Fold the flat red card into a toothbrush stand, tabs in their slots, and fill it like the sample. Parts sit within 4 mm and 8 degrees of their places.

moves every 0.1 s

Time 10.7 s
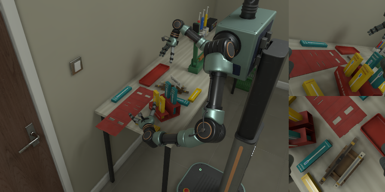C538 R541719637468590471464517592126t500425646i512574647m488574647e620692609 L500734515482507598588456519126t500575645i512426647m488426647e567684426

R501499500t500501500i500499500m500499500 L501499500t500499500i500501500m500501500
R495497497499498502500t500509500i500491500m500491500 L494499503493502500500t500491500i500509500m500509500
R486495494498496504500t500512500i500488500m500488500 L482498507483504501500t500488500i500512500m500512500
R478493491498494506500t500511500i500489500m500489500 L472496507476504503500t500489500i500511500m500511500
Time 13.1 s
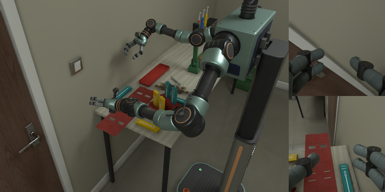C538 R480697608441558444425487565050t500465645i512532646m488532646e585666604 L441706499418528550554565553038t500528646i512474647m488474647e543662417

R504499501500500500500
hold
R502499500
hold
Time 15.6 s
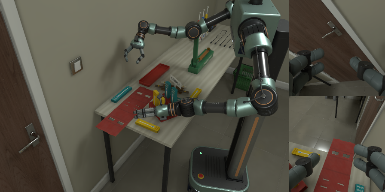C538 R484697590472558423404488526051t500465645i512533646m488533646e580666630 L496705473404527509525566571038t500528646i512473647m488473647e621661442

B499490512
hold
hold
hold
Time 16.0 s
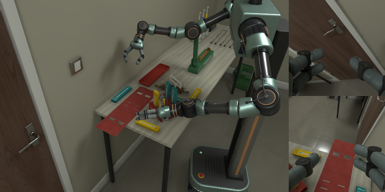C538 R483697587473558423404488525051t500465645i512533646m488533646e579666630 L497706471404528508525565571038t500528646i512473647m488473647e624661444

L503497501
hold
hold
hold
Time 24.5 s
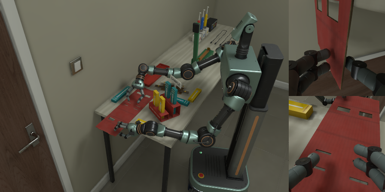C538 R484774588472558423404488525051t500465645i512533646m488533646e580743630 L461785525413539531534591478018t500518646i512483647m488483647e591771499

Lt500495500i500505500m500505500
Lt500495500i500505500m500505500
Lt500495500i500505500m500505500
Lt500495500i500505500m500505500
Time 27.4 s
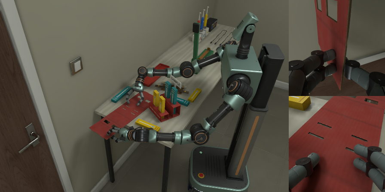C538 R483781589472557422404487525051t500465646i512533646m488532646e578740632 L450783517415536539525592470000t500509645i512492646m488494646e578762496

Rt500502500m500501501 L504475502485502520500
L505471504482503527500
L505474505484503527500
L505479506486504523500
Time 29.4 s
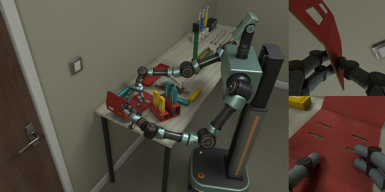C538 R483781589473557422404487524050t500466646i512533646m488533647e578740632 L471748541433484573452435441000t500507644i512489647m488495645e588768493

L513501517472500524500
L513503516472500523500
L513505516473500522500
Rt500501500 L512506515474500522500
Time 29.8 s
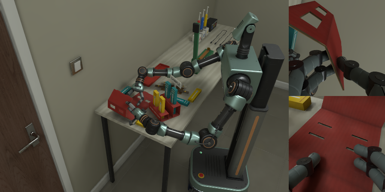C538 R483781589473557422404487525050t500466646i512533646m488533647e578740632 L477749548437493578478406473000t500507644i512489647m488495645e591769494

Rm500501500 L511508514475500521500t500481489i500525487
Rm500499500 L510509513474500521500
Rm500499500 L510510512475500521500
Rt500501500m500499500 L509511511474500522500
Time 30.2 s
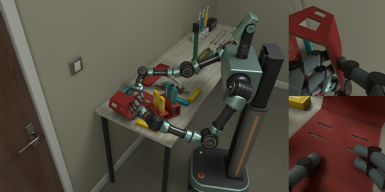C538 R483781589473557422404487525050t500466646i512533646m488533647e578740632 L481753553438501579505400505000t500507644i512489647m488495645e593772496

Rm500499500 L509512511474500522500
Rm500500501 L508512510474500522500
Rm500500501 L507513508475500521500
Rm500500501 L506514507474500522500
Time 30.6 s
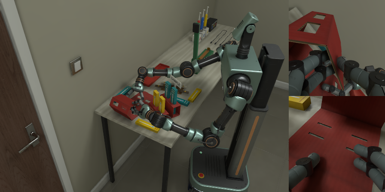C538 R483781589472557422404487525050t500466645i512533646m488533647e578740632 L485759558435512575537419545000t500507644i512489647m488495645e597774500

Rm500501500 L505514506474500522500
Rm500501500 L504514505475500521500
Rm500500499 L504514505475500521500
Rm500499500 L503512504475500520500t500481490i500526486m500512494
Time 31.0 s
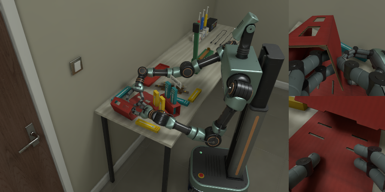C538 R483781589473557422404487525050t500466645i512533646m488534646e578740632 L487765560430518569557455569000t500507644i512489647m488495645e601777505

Rm500499500 L503511503475500520500
L502511503475500521500
L502512503475501521500
L503510503477501519500
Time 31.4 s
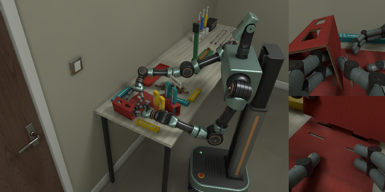C538 R483781589473557422404487525050t500466645i512533646m488534646e578740632 L488770561425521563564500577000t500507644i512489647m488495646e606779510

L503507503480500517500
L502506503485500513500
Rm500499501 L502504503489500510500
L502502502493500506500
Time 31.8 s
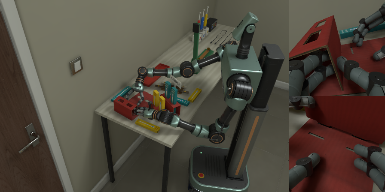C538 R483781589473557422404487525050t500466645i512533646m488533646e578740632 L489772562421520558561527574000t500507644i512489647m488495646e610780514

hold
hold
L499501499
L499502499
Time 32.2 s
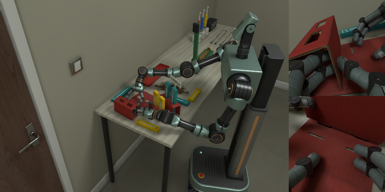C538 R483781589472557422404487525050t500466645i512533646m488533647e578740632 L489772562421520558561528574000t500507644i512490647m488495646e610780515

L499502499499500501500
L499503499
L499502499
hold
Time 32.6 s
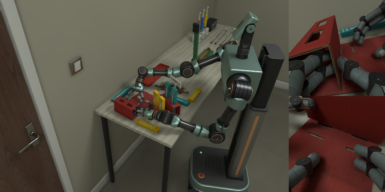C538 R483781589472557422404487525050t500466645i512533646m488533647e578740632 L488773562420519557561529574000t500507644i512490647m488495646e610780515

hold
L499501499501501499500
hold
L500501500502500498500
L500500500502500498500
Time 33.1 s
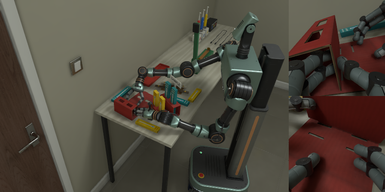C538 R483781589472557422404487525050t500466645i512533646m488533647e578740632 L488773562421520558561527574000t500507644i512490647m488495646e610780514

L500500500502500499500
Lt500482490i500525485
hold
hold
L500501501501500499500
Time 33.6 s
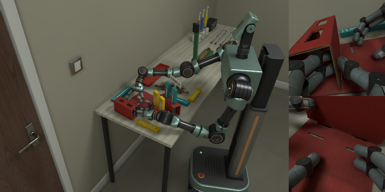C538 R483781589472557422404487525050t500466645i512533646m488533647e578740632 L488773562421520558562524575000t500507644i512491647m488495646e610780514

L501502501502500498500
Rm500499500 L500502500
Rt500502501 L499502500
L499502499
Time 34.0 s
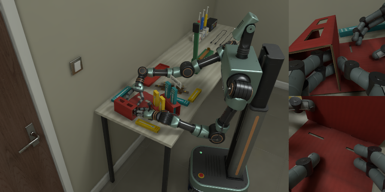C538 R483781589472557422404487525050t500466645i512533646m488533647e578740632 L488773562422520559562522575000t500507644i512491646m488495646e610780514

L499501498
L498501498
L498501498
L498501498
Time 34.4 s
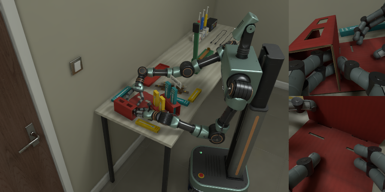C538 R483781589473557422404487525050t500466646i512533646m488534647e578740632 L488774561422520559562522575000t500507644i512491646m488495646e610780514

Rt500501500
L500502500
L501504501
Rm500498500
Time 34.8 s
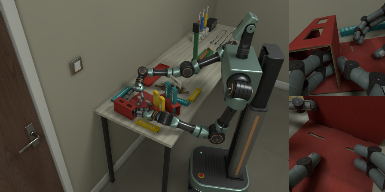C538 R483781589473557422404487525050t500466646i512533646m488533647e578740632 L488774561421520559562522575000t500507644i512491646m488495646e610780514

Rt500501500
hold
hold
Rt500501500 L499500500500500500500t500482491i500525485m500513493
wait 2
Rm500498500
L500501500t500489495i500516492m500508496
R502512501 L501502500t500498499i500503499m500501499
L501503500500501500500t500501500i500499500m500499500
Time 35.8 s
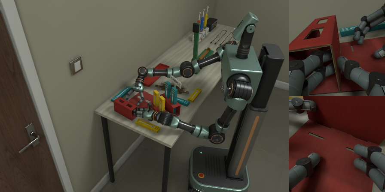C538 R483781589472557422404487525050t500466645i512533646m488533647e578740632 L488774561421520559562522576000t500508645i512490647m488494646e610780514

R502511501 L501503500t500503500i500498500m500498500
L504502498t500504500i500497499m500497500
R502510501 L510501493t500507500i500495499m500493500
R502505501 L515499488t500515500i500485499m500483500
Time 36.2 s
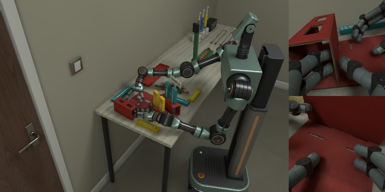C538 R483781589472557422404487525050t500466645i512533646m488533646e578740632 L490775560422520559562522575007t500512645i512486646m488490646e612781512

R502494501501500500500 L517498486t500522501i500478500m500479501
R502481501500500501500 L515493485504500498500t500527501i500475501m500476501
R503469502498499504500m500499500 L510483481515500493500t500528500i500473500m500472500
R506465502498497506500t500499500m500501500 L505475477525500488500t500522500i500480500m500476500
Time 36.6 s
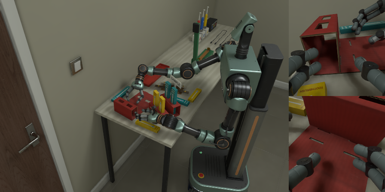C538 R483774590472556422404486524049t500467646i512533646m488532647e580743632 L496772553423518561563512577060t500540646i512461647m488465647e617780501

R507466503499496508500 L500474476529499485500
R508466503499496510500 L497477477530498483500
R509465505499496511500 L495480477531497481500
R511463506499497512500 L493482476533496481500
